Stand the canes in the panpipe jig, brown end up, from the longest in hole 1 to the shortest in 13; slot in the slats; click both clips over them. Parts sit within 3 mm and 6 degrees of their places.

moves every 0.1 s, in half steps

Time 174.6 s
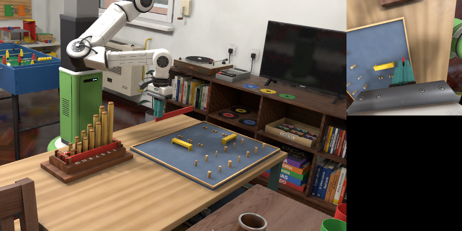C519 R494631620500600499425500566005e408575640

R400472454e425454537
R397472455
R396476457
R394478458499500502500
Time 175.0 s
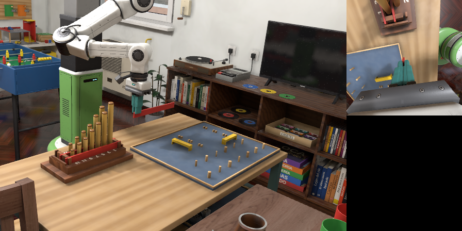C519 R470625610500600499425500566005e393565648

R393480460
R393482460
R394486458497500501500
R398488451
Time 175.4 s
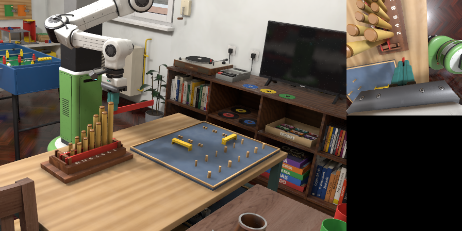C519 R447621601499600498425500566005e383555657

R404492441
R410496430
R420500421
R430502411
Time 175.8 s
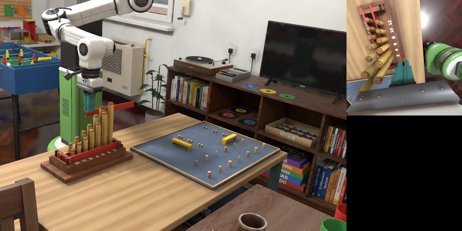C519 R428620587499600498425500566005e380549657

R439506404497500501500
R446508400
R456512397
R465518396
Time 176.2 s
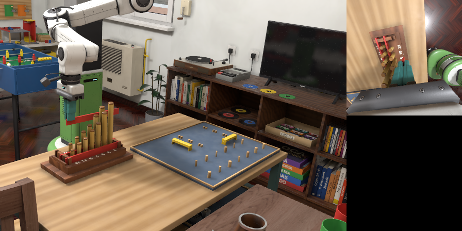C519 R416622566499600498425500566005e386548646

R474540410499500504500
R482560432
R491562461497500501500
R496550486
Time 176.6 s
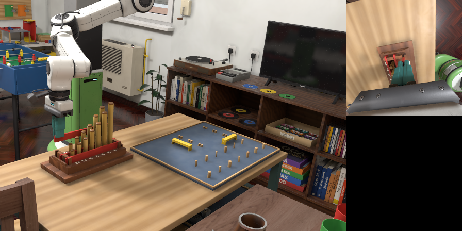C519 R412631552498600498425500566005e397552634

R501528498
R502510501
hold
hold
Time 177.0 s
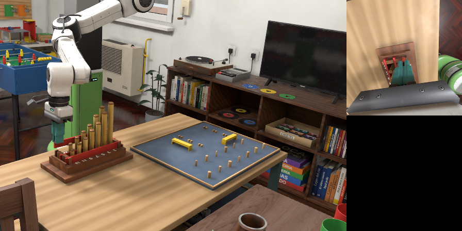C519 R412636551498600497425500566005e398554634

hold
hold
R502504501
R504510501
R504516501
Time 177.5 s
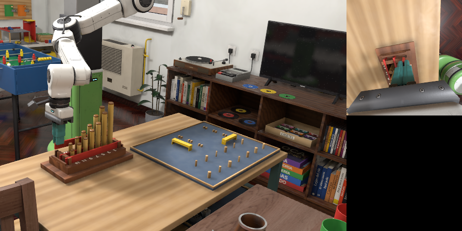C519 R412638551498600497425500566005e398555634

R502518501
R500518500
R498518499e505502498
R498518499
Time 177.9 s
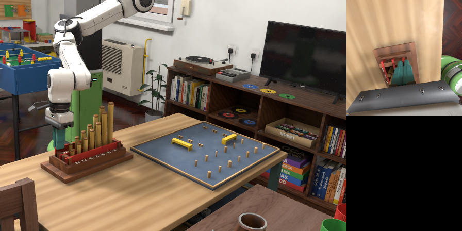C519 R412642551498600497425500566005e400557633

R500516500
hold
hold
R500500500
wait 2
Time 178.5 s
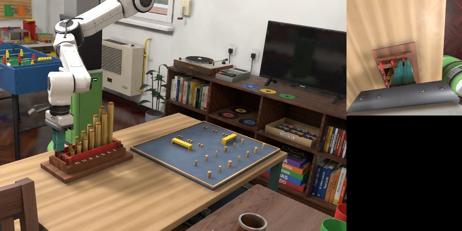C519 R412644551498600497425500566005e401557633

R500500500498500499510
R500500500498500499508
R500500500500500500500
hold
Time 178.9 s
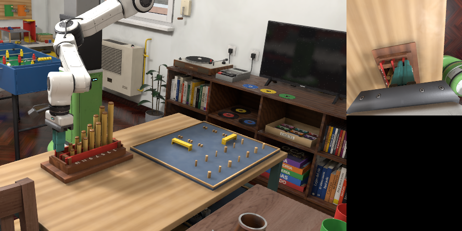C519 R413644551498600497425501566005e401557633

hold
hold
hold
hold
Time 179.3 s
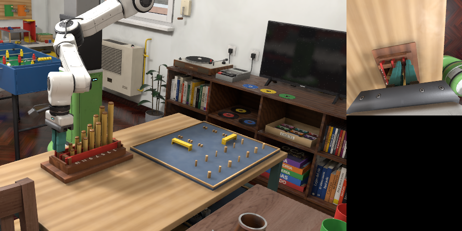C519 R413644551498600497425501566013e401557633

R500486500
R500464500
R511440500500500500529
R532422501
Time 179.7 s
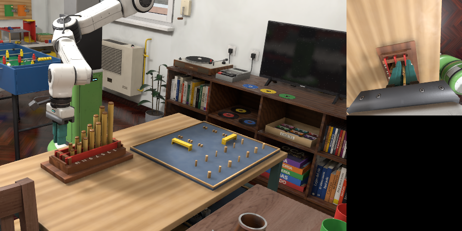C519 R414635551498600496425501566013e398554634

R559420500e488460492
R583436500
R597452501
R604460505
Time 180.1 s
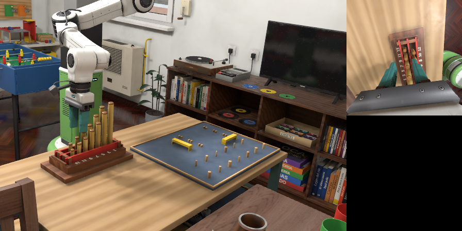C519 R429623551498600496425501566042e398548631

R604466511
R606470518503498499500
R606476523e528494474
R606480529e528496476
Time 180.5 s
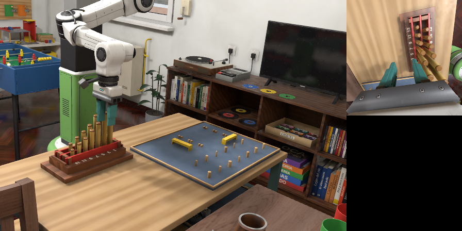C519 R454616555498600497424500565042e403547626

R604488537e529502478
R602494542e531508479
R600500548e532512482
R598504554e534516482
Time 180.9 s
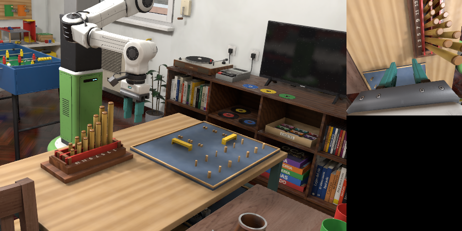C519 R476615564498600497424500565042e410549621

R596508557501500498500e538520484
R593512561e540522484
R590516564503498499500
R590518564
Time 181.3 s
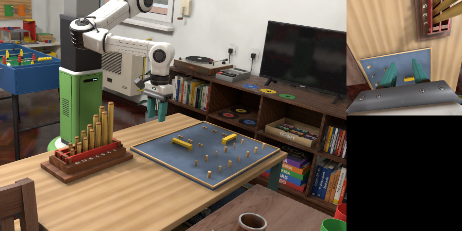C519 R495618577499600498424500565042e418553618

R590516564
R589516566
R589516566
R589518566e564522487
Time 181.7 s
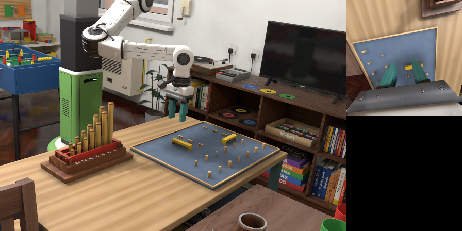C519 R515622591499600498424500565042e430559615

R587518565e568520488
R587520567e571522491
R587520567501500498500
R587520567
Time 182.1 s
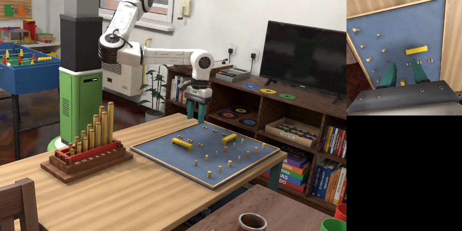C519 R533626605499600499424500565042e446564613

R587518567
R587520567
R587520567503498499500
R586520569e587514512
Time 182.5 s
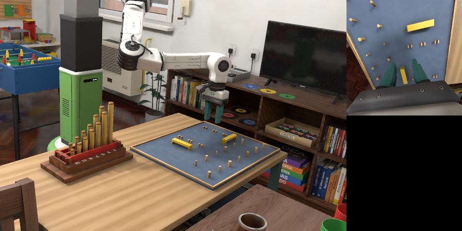C519 R551630619499600500423500564042e464569614

R586522569e588510514
R585524566
R575536558
R556558545
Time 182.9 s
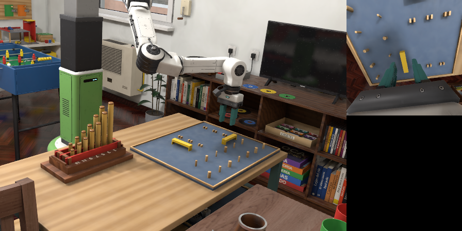C519 R567636631499600500423500564042e482572618

R535566527
R515556512
R503534503
R500516500
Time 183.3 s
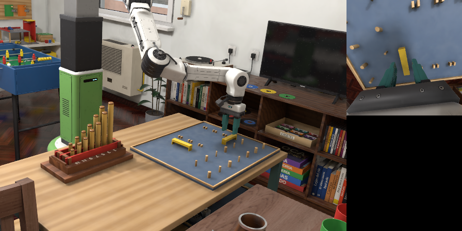C519 R571647634499600500423500564042e487576623

hold
hold
hold
R498514499
R498530499501500498460
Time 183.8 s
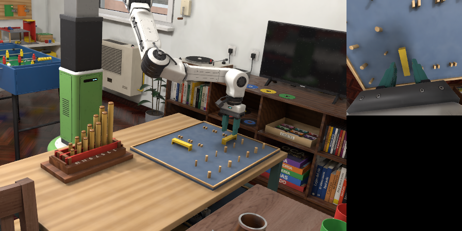C519 R571649634500600500423500564042e487577624

R499536502501500498460
R500530500500500500460
R500518500
hold
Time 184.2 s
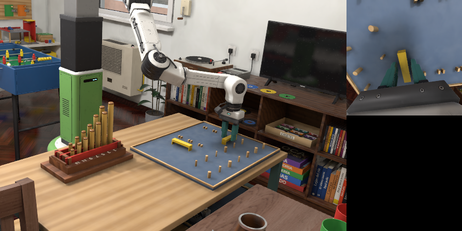C519 R571655634500600500423500564032e488579626

R499500502500500500468
Re501494496
hold
hold
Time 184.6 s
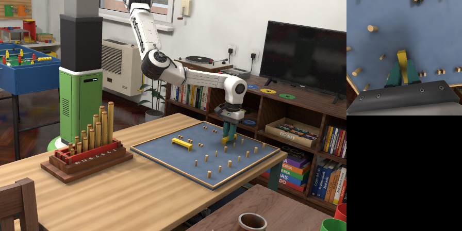C519 R571655634500600500423500564019e488578625

hold
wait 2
R500478500
R498456499
R492430493500502500500
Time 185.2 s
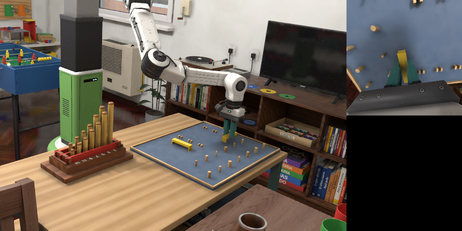C519 R571651634500600500423500564019e487577624

R479418486500506500500
R456422469500514500500e452476468
R432438453500520500500
R418450443500524500500
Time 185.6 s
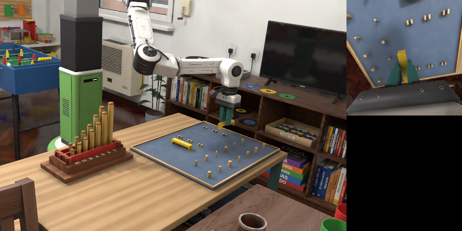C519 R563635628501600500429501571019e477573618

R415456440501528503500
R413460440501528503500
R412464437501528503500e414488491
R410466436500528500500e413486495
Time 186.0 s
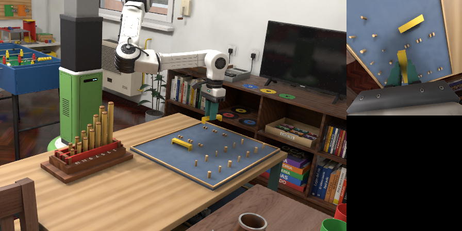C519 R547627617501600500442501582019e458572616

R412468437500526500500
R411470439500526500500
R409472438499528502500
R408476438501528503500
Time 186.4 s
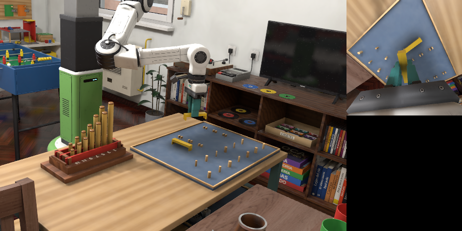C519 R526620602501600499462501593019e441570617

R410478436502526501500
R410480436500526500500e433482515
R410482436500526500500
R408484436500526500500
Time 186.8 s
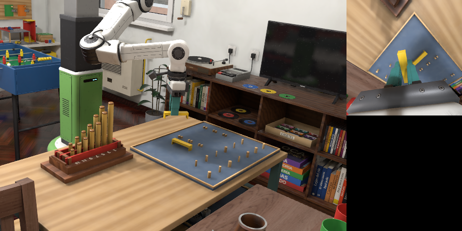C519 R506616589501600500481500598019e427567620

R408484436500528500500
R408484436499528502500
R408486436499526502500e457480512
R408488438500526500500e459480513
